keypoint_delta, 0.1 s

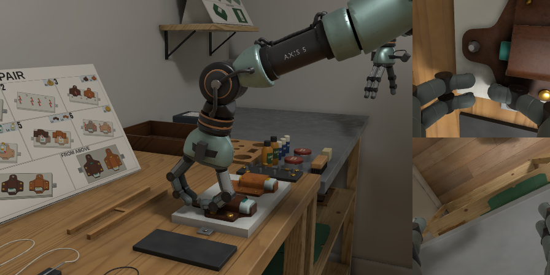R 585 173 1429, 0 100 0, -78 0 -63, 126, tips 0 -75 146, 12 74 147, -12 74 147. L -19 295 738, -21 97 11, 87 24 -42, 12, tips 0 15 130, 12 -14 131, -12 -13 130. Base. Camera 326, 0 22 97, 100 0 0

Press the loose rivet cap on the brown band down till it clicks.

R500500500501500501501500501 L499515500504500498496498502t500500500i500501500m500500500 B500500500
